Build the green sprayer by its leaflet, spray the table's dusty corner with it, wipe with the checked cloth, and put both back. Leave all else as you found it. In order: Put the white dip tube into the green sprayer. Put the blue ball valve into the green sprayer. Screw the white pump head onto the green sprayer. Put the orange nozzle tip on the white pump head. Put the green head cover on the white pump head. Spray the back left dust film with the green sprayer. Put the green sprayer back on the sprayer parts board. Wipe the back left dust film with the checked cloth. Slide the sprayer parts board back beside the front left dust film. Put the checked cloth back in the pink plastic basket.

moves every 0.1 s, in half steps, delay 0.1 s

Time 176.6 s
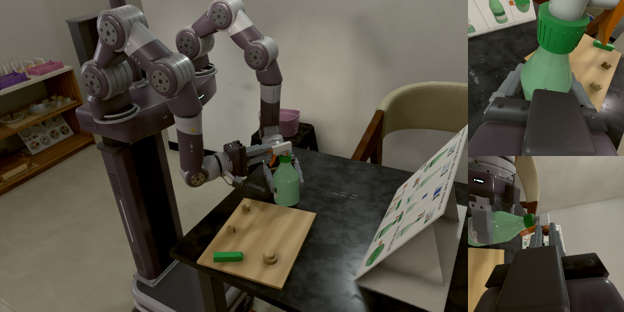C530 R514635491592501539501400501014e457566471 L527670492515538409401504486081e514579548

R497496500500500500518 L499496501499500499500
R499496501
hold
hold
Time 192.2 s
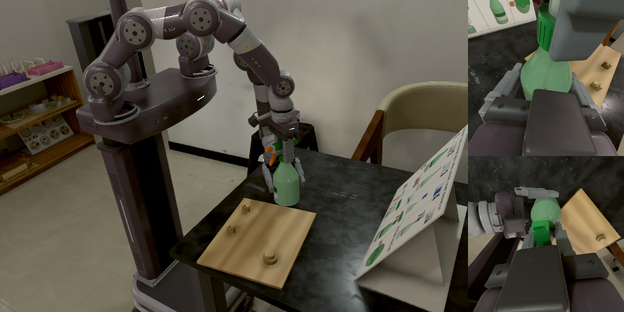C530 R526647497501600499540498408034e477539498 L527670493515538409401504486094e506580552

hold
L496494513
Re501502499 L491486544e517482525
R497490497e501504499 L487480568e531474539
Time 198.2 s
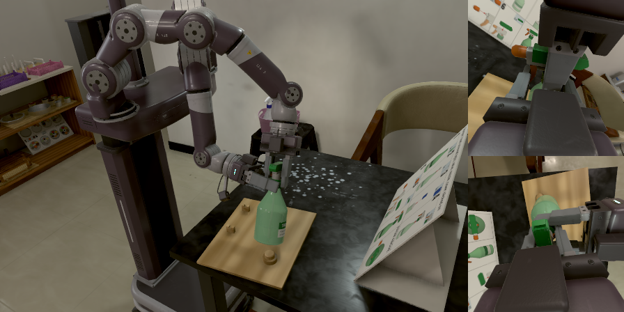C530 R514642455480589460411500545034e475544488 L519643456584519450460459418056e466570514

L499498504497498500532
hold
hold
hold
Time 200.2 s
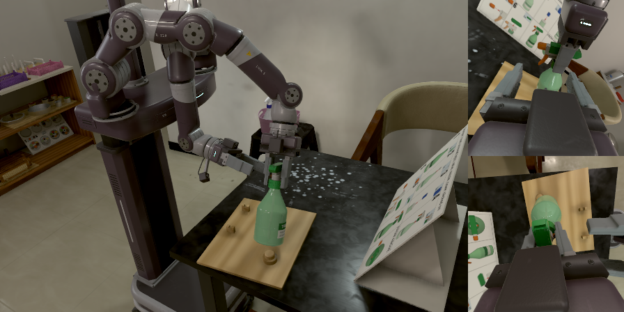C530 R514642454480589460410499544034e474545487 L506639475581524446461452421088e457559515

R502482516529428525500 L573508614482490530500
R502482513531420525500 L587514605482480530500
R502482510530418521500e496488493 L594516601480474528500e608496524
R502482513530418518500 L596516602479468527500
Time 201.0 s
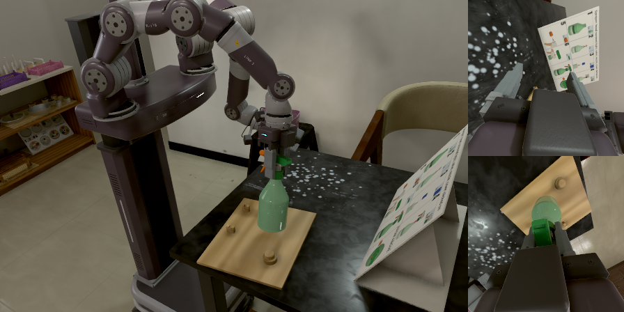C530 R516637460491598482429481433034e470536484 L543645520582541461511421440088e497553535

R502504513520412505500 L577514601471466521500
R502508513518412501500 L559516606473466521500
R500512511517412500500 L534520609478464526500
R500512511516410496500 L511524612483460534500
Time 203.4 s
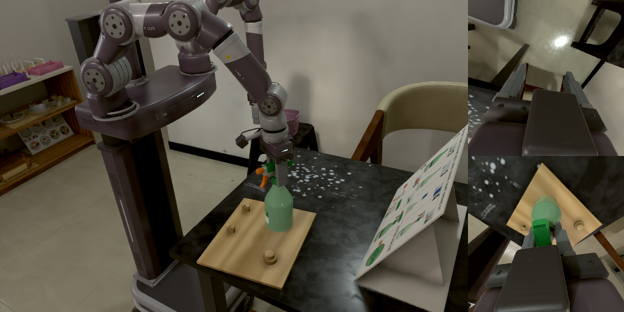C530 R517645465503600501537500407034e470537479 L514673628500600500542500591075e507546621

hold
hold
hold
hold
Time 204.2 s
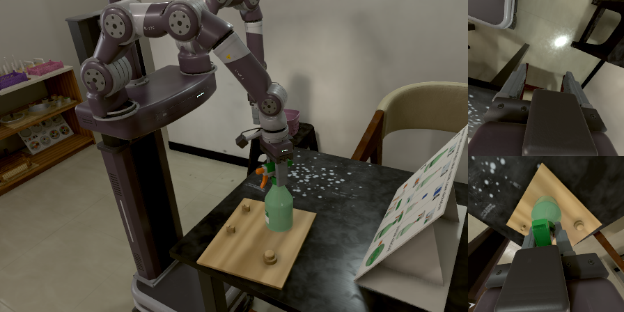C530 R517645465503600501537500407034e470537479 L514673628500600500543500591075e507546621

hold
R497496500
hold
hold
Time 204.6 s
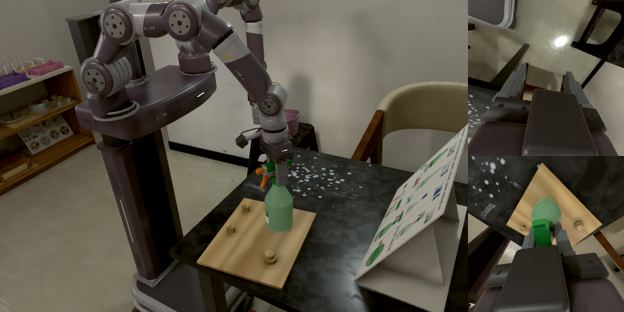C530 R517645465503600501537500407034e470537479 L514673628500600500543500591075e507546621

hold
R497498500500500500522
hold
hold
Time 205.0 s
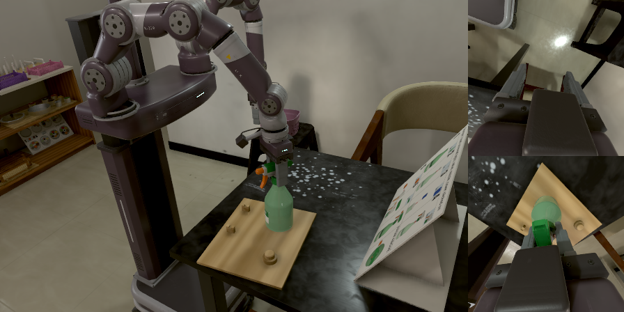C530 R517645465503600501537500407052e470537479 L514673628500600500543500591075e507546621

hold
R499486499
R499450499
R496416499
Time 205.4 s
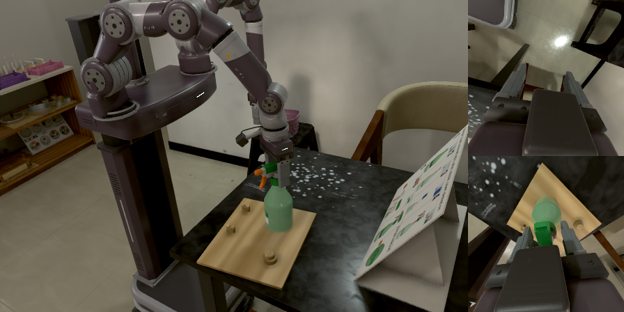C530 R517643465502600501537500407056e470537479 L514673628500600500543500591075e507546621

R491406497
R473418488500512500500
R429454464501534501500
R389484445501552504500
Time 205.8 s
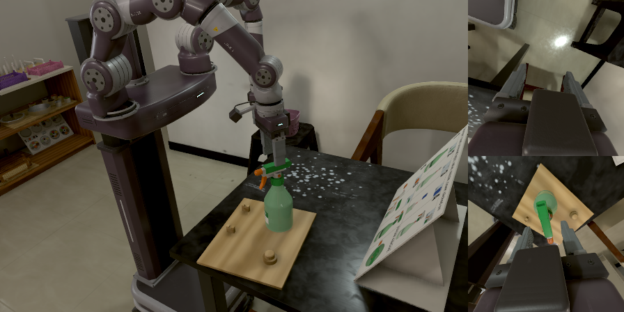C530 R514625463504600501531500405056e463525480 L514673628500600500543500591075e507546621

R371494435501560504500
R368496435499566504500
R368496438499570504500
R386496447500560506500
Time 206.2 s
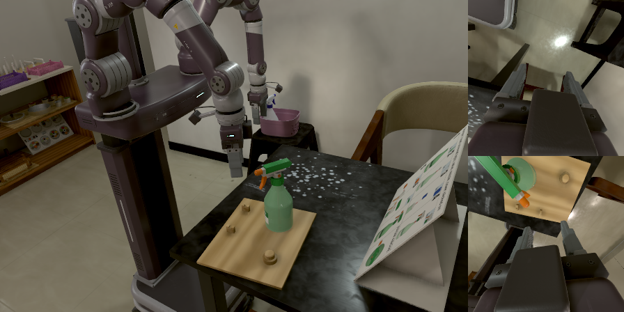C530 R488625450502600500487501401056e449516475 L514673628500600500543500591075e507546621

R435498470500534506500
hold
hold
hold
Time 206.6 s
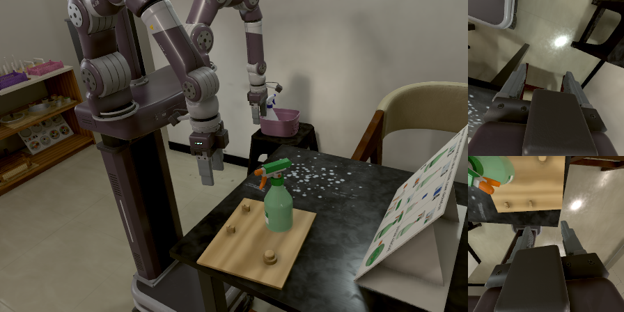C530 R476624445500600500466500406056e441514472 L514673628500600500543500591075e507546621

hold
hold
R494500497
hold
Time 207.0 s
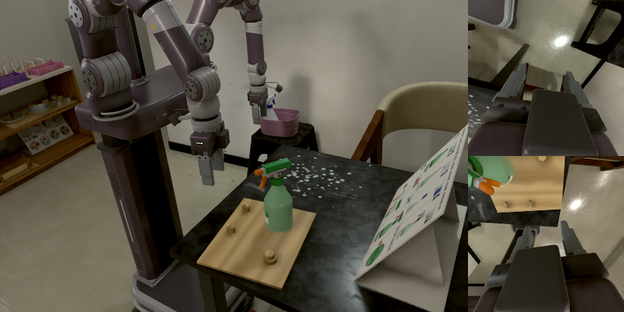C530 R477624445500600500466500406056e441514472 L514673628500600500543500590075e507546621

hold
R499498499
hold
hold
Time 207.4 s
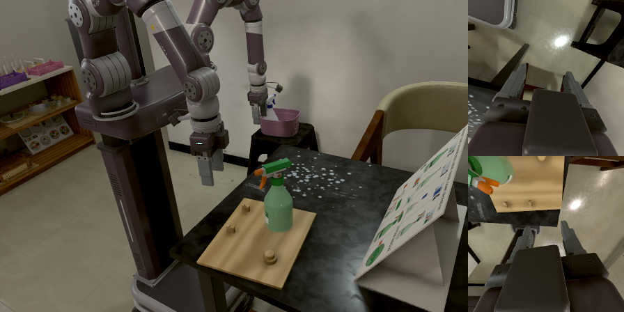C530 R476624444500600500466500406056e441514472 L514673628500600500543500591075e507546621

B499503500
B497510500
B495518500
B493527499
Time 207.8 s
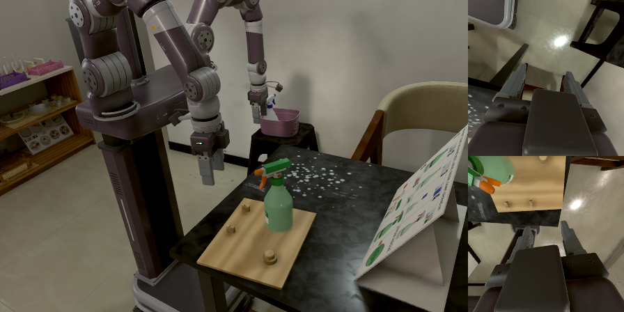C530 R477625446500600501466500406056e442514474 L514672630500600500543500590075e507546622

B491535499
B489542499
B487548500
B485555499
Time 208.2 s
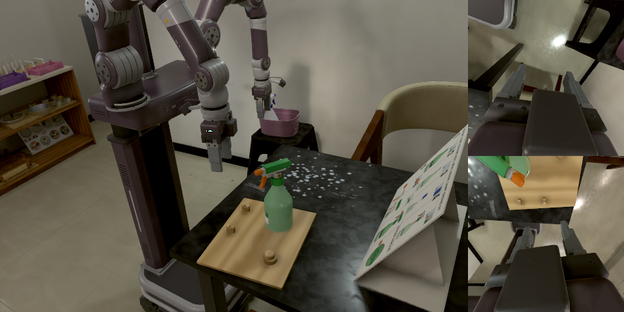C530 R482624461500600500466500406056e446514487 L520673645500600500543500590075e512546635

B484560499
B483564499
B483566499
B482568499
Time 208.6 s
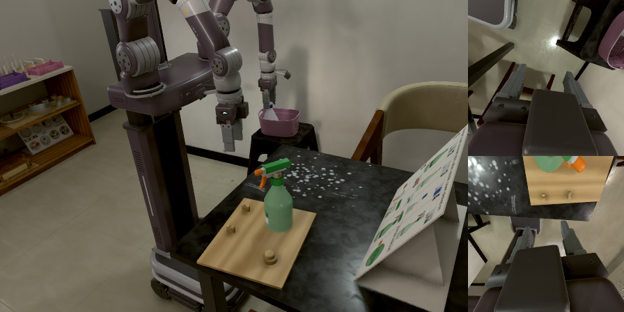C530 R490624487500600500466500406056e455514511 L529673670500600500543500590075e521546660

B482569499
R497500497 B481571499
B481570499
B482567499
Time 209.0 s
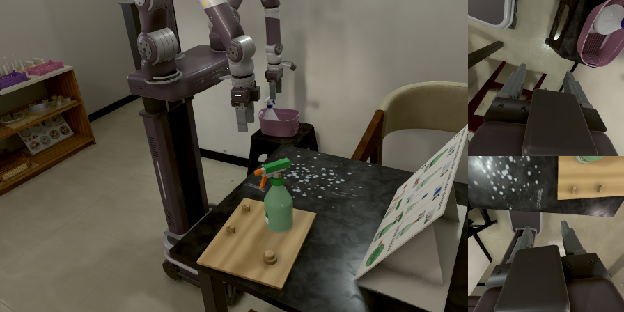C530 R500624515500600500466500406056e464514540 L539673699500600500543500590075e531546688

B483564499
B484559499
B485555499
B487548499
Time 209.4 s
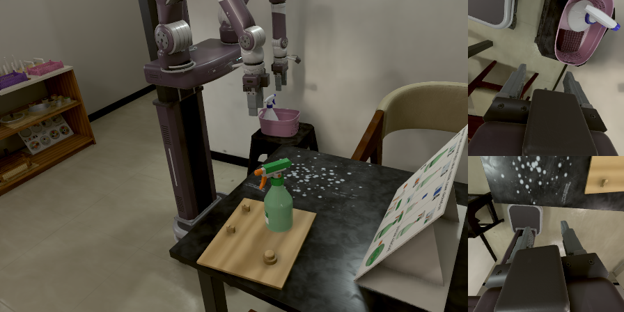C530 R509624541500600500465500406056e473514566 L549673724500600500544500590075e540546714

B489541500
B491534500
B493527499
B496519499
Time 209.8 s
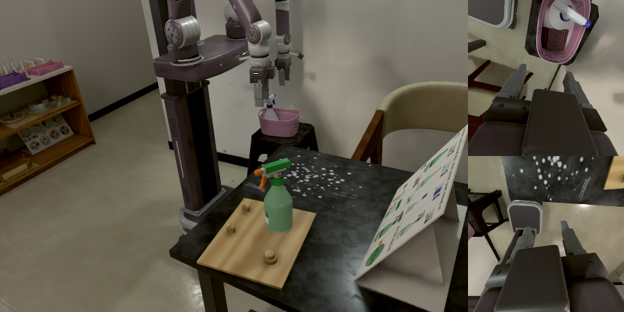C530 R515624557500600500465500406056e479514584 L554673741500600500544500590075e547546732

B498510500
hold
hold
hold
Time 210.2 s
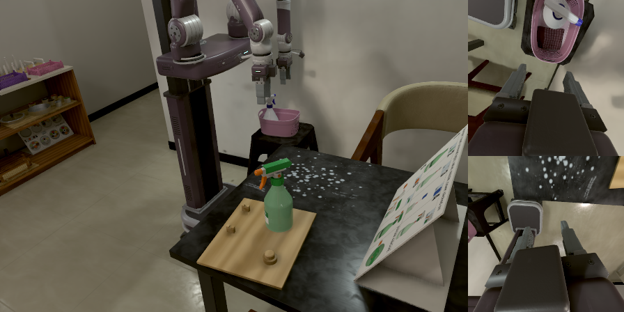C530 R516624561500600500465500406056e481514589 L556673744500600500544500590075e549546737

hold
hold
hold
hold
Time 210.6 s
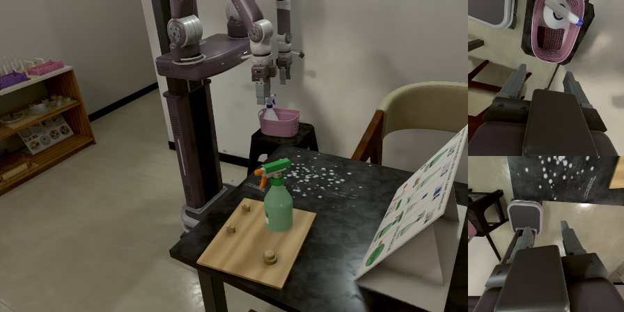C530 R516624561500600500465500406056e481514589 L556673744500600500544500590075e549546737

hold
L500538508500498500500e514538522
L502580518500496500500e526578539
L499602516500496500500
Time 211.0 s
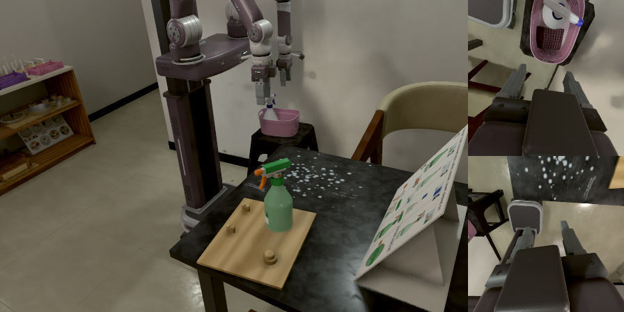C530 R516624560500600500465500406056e481514589 L556678745500600500543500590075e550549738

L500602511
L499600504501498499500
L497598500
L497600497
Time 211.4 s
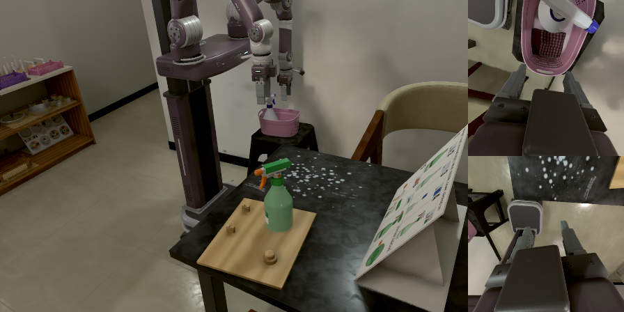C530 R516624561500600500465500406056e481514589 L556700747499600499541501591075e553570743

L499602499
Re501500499 L499602499e479606479
L497602500
L496596499
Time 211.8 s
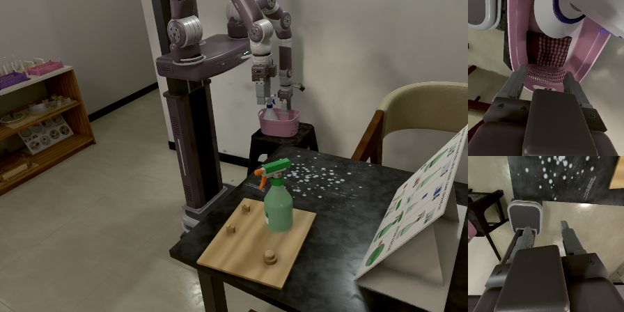C530 R516624561500600500465500406056e481514589 L556722747499600499541501591075e551593741

L497594497
L499586499
L500572500
L499540499e476552473
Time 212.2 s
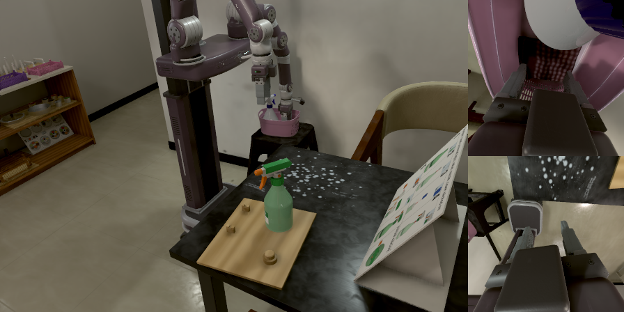C530 R516624561500600500465500406056e481514589 L556741747499600499541501591075e545614735

L499512499
hold
L499500499501500499500
hold
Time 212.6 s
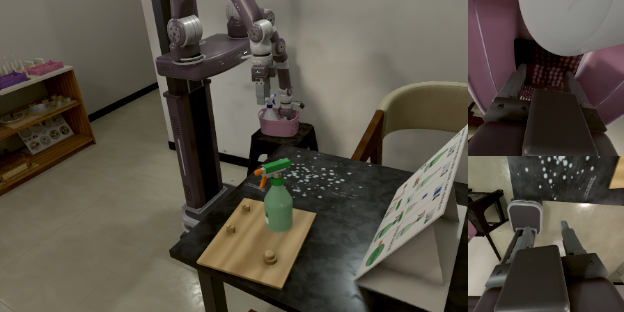C530 R516624561500600500465500406056e482513588 L556745747500600500541500591075e542621732

hold
hold
L499502501
L499508501
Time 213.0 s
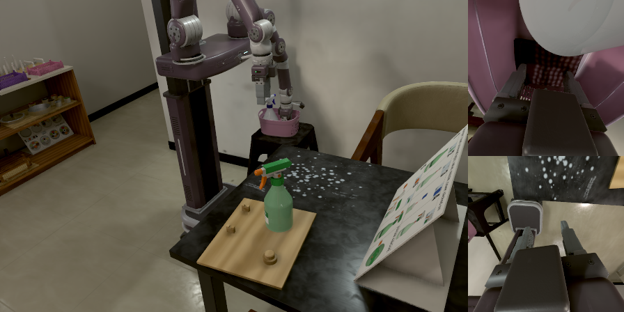C530 R516624561500600500465500406056e482513588 L556745747500600500541500591075e542621732

L500510500
L499510499
L499510499
L500510500
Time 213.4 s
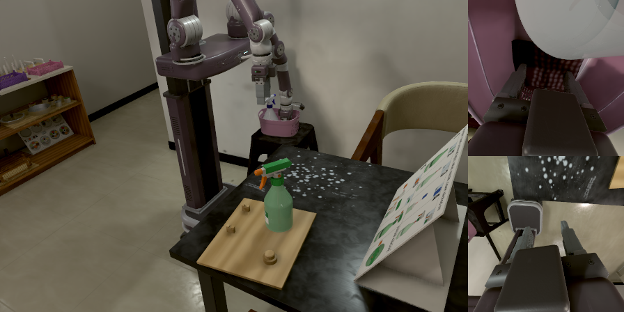C530 R516624561500600500465500406056e482513588 L556748747500600500541500591075e540624731

L499510499
L499510499
L500510500
L500498500
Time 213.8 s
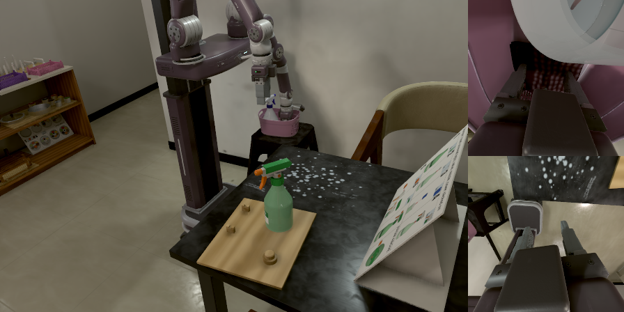C530 R516624560500600500465500406056e482513588 L556749747500600500541500591075e539627729

hold
hold
L497500500
hold
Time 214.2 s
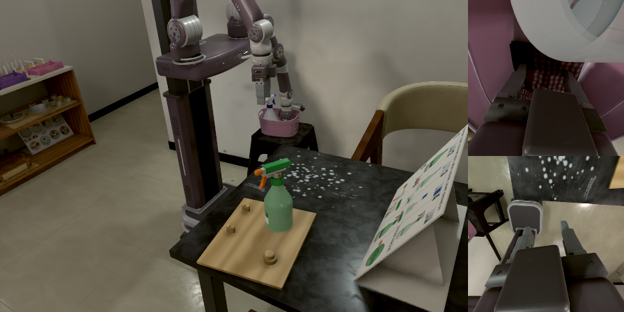C530 R516624561500600500465500406056e482513588 L556749747500600500541500591075e539626729

hold
L499500499
hold
L497502500501500499490
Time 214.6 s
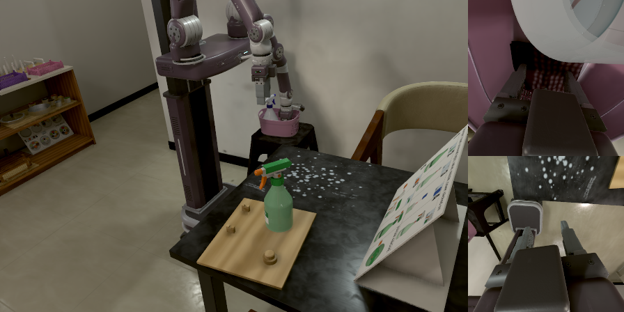C530 R516624560500600500465500406056e482513588 L556749747500600500541500591075e539626729

L497502500501500499490
L499502499503500500492
hold
L500502500500500500500
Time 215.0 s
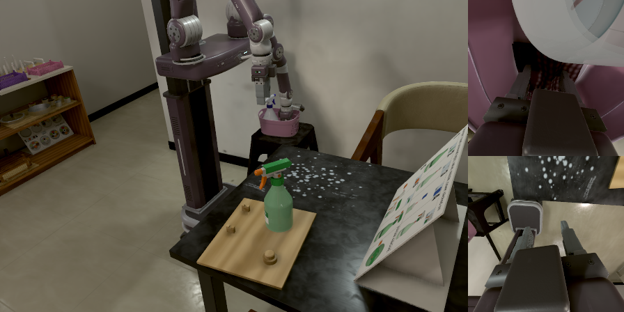C530 R516624560500600500465500406056e482513588 L556749747500600501541499591057e539627729

hold
L497502500501500499490
L497502500501500499490
L499502501501500501490
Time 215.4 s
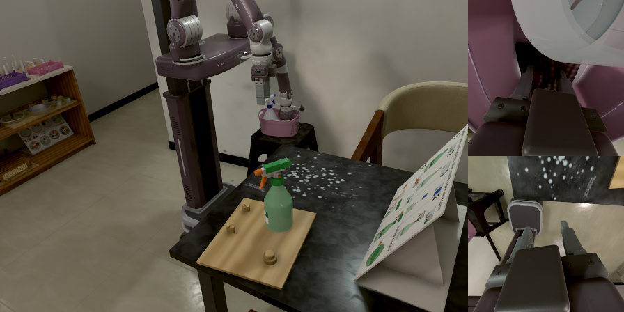C530 R516624560500600500465500406056e482513588 L556749747500600500541500591047e539627729

hold
hold
L499502499501500499500
L499502499501500499490
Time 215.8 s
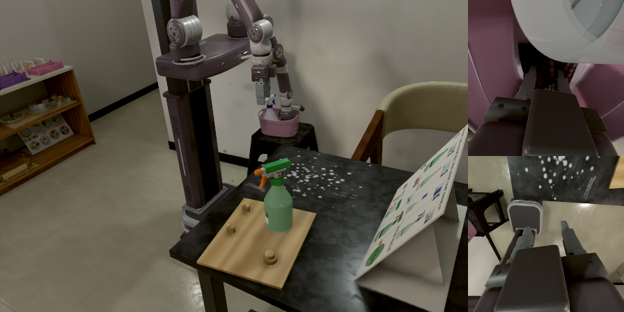C530 R516624560500600500465500406056e482513588 L556749747500600500541500591037e539627729

L499502499501500499490
L499502501501500499492
hold
L499502501500500500490
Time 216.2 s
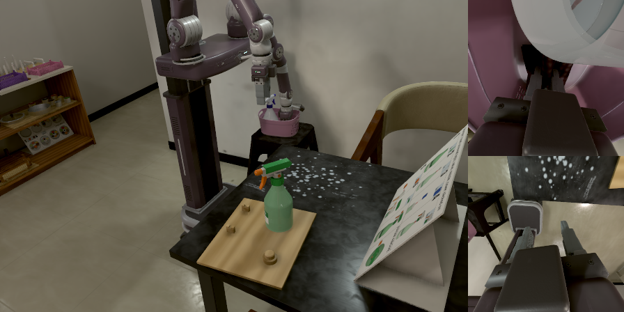C530 R516624560500600500465500406056e482513588 L556749747501600500541499591020e539627729

L499502499501500501490
L499502499501500501495
L499502499500500500495
hold
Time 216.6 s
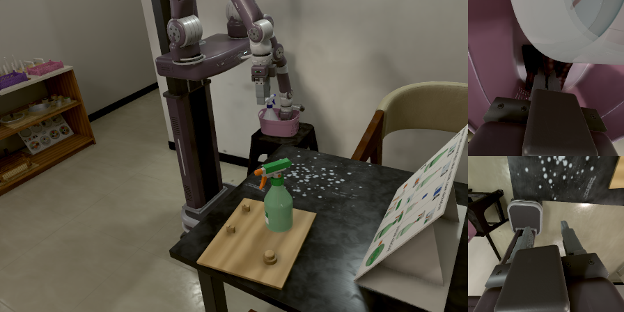C530 R516624560500600500465500406056e482513588 L556749747500600501541499591008e539627729

hold
hold
hold
hold
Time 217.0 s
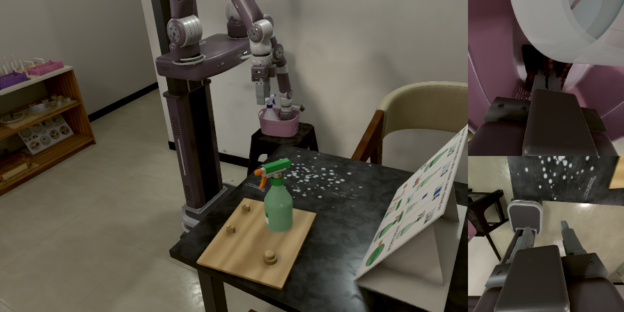C530 R516624560500600500465500406056e482513588 L556749747500600501541499591008e539627729

hold
hold
hold
hold
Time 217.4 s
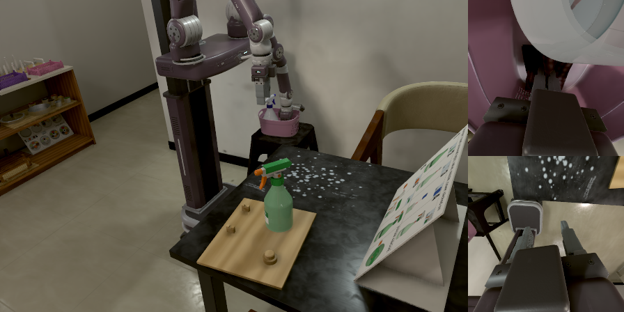C530 R516624560500600500465500406056e482513588 L556749747500600501541499591008e539627729

hold
L497472500
L496438501
L497408503
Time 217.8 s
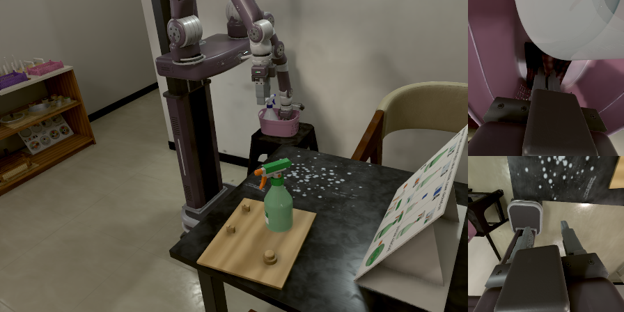C530 R516624560500600500465500406056e482513588 L556746747500600501541499591008e540624731

L497392500
L497388497
L497386497
L497384500
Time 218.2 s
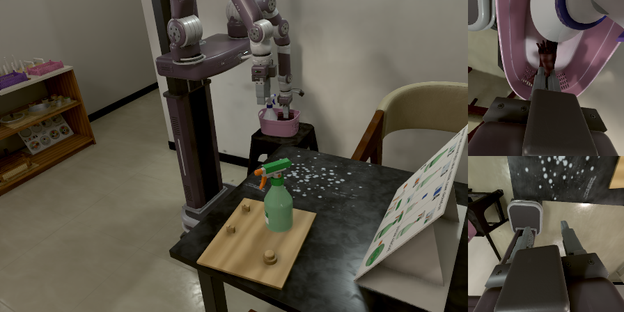C530 R516624561500600500465500406056e482513588 L556724747501600501541499591008e548601738

L497386500
Re499500501 L499386499e494390492
L497386497
L496384499
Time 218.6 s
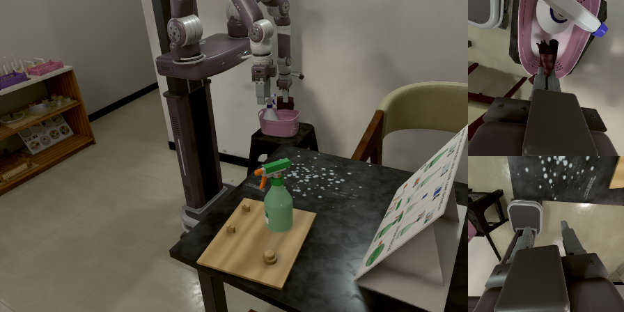C530 R516624561500600500465500406056e481514589 L556700748501600501541499591008e549577740

L496386499
L499386499
L499394499
L496432499
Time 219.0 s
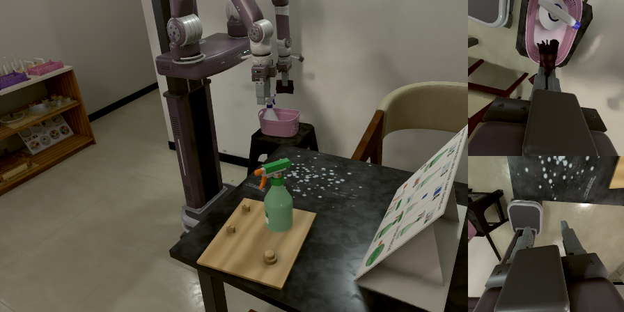C530 R516624561500600500465500406056e481514589 L556676748501600501541499591008e546553737

L496474499
hold
hold
hold
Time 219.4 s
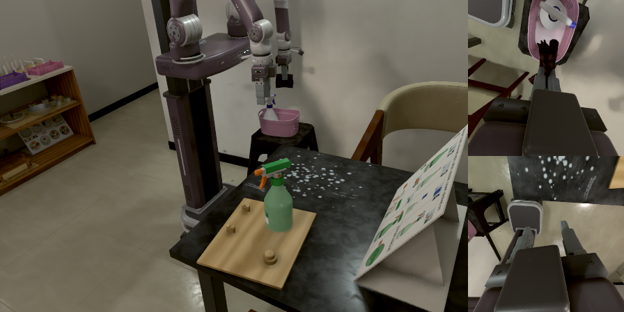C530 R516624561500600500465500406056e481514589 L556671748500600501541499591008e545545735

hold
hold
L499498499
hold
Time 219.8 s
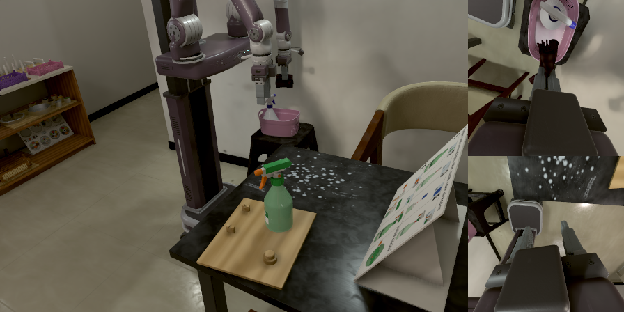C530 R516624560500600500465500406056e481513589 L556671748500600501541500591008e545545735

hold
B501497500
B503490500
B507481500
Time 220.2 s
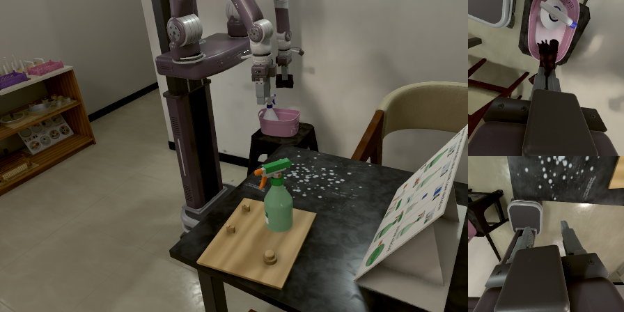C530 R516624560500600500465500406056e481513588 L556671747500600500541500591008e545545735

B511471500
B514461500
B516453500
B519447500
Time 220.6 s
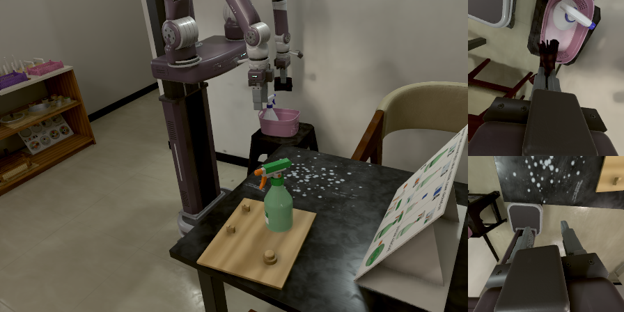C530 R512624546500600500465500406056e478514576 L552671733500600500541500591008e541545723

B521441500
B522437500
B523435500
B523434500
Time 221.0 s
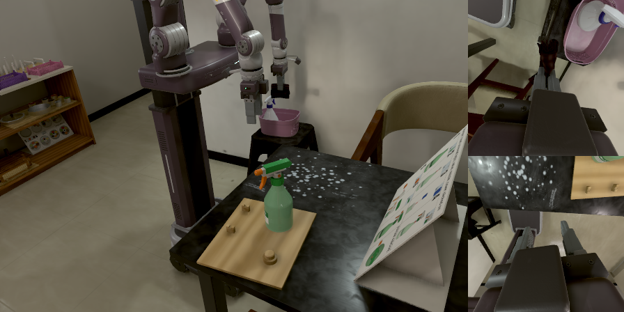C530 R505624520500600500465500406056e471514552 L545671707500600501541500591008e535545699

B523434500
B522438499
B521440499
B519446500
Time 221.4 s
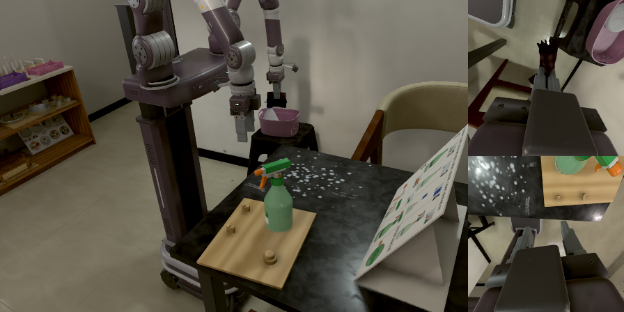C530 R497624492500600500465500406056e464513524 L538671679500600501541499591008e527545671

B517453500
B514461500
B510470500
B507479500
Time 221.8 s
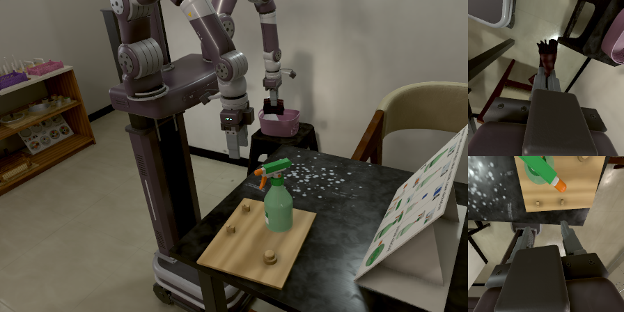C530 R492625472500600501465500406056e458513503 L532671659500600501541499591008e522545650

B504489500
hold
hold
hold
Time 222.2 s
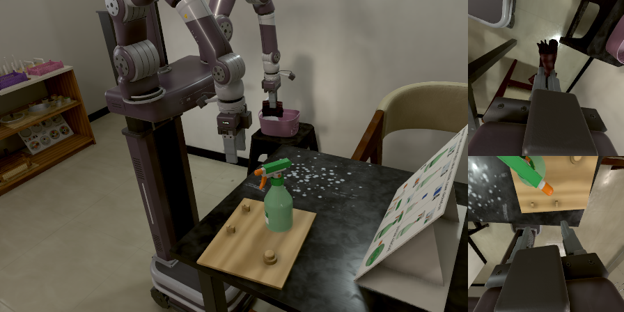C530 R491624469500600500465500406056e456513497 L531671656500600501541499591008e520545644

hold
hold
hold
hold
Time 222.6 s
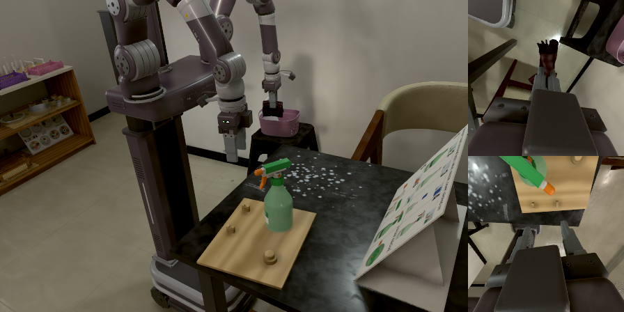C530 R491624469500600500465500406056e457513497 L531671656500600501541500591008e520545644

hold
L494496446497516503500
L489494394496534504500
Re499500501 L486492369496546504500e550484437
